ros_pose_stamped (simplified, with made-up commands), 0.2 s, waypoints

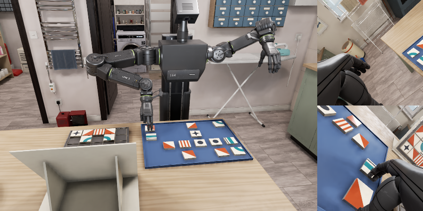R 390 -226 898, 0 0 -100, 100 -5 0, 68, tips 13 -1 105, 20 79 106, 6 80 106, -8 34 55, -18 33 50. L 417 323 1187, 0 0 -100, -100 -1 0, 81, tips 13 10 103, 18 -89 104, 3 -90 105, -11 -90 102, -24 -88 86. Base. Camera 1355 -296 1475, -89 11 -44, 12 99 0
right_pose: {position: {x: 0.3899, y: -0.2257, z: 0.8980}, orientation: {x: -0.724, y: -0.689, z: 0.000, w: 0.002}}
right_gripper: {position: 0.0678}
right_thumb: {thumb_x: 0.0131, thumb_y: -0.0010, thumb_z: 0.1045}
right_index: {index_x: 0.0201, index_y: 0.0792, index_z: 0.1055}
right_middle: {middle_x: 0.0056, middle_y: 0.0796, middle_z: 0.1058}
right_ring: {ring_x: -0.0083, ring_y: 0.0336, ring_z: 0.0554}
right_little: {little_x: -0.0178, little_y: 0.0330, little_z: 0.0500}
left_pose: {position: {x: 0.4170, y: 0.3235, z: 1.1871}, orientation: {x: -0.710, y: 0.704, z: 0.000, w: 0.000}}
left_gripper: {position: 0.0806}
left_thumb: {thumb_x: 0.0127, thumb_y: 0.0104, thumb_z: 0.1033}
left_index: {index_x: 0.0177, index_y: -0.0890, index_z: 0.1043}
left_middle: {middle_x: 0.0034, middle_y: -0.0895, middle_z: 0.1052}
left_ring: {ring_x: -0.0105, ring_y: -0.0901, ring_z: 0.1021}
left_little: {little_x: -0.0237, little_y: -0.0879, little_z: 0.0857}
base: {forward: 0.0000, left: 0.0000, turn_left: 0.000}

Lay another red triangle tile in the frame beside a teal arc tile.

right_pose: {position: {x: 0.3894, y: -0.2254, z: 0.8860}, orientation: {x: -0.723, y: -0.691, z: 0.000, w: 0.002}}
right_gripper: {position: 0.0568}
right_thumb: {thumb_x: 0.0121, thumb_y: 0.0075, thumb_z: 0.1045}
right_index: {index_x: 0.0201, index_y: 0.0717, index_z: 0.1055}
right_middle: {middle_x: 0.0056, middle_y: 0.0721, middle_z: 0.1058}
right_ring: {ring_x: -0.0083, ring_y: 0.0337, ring_z: 0.0556}
right_little: {little_x: -0.0176, little_y: 0.0330, little_z: 0.0499}
left_pose: {position: {x: 0.4170, y: 0.3237, z: 1.1870}, orientation: {x: -0.710, y: 0.704, z: 0.000, w: 0.000}}
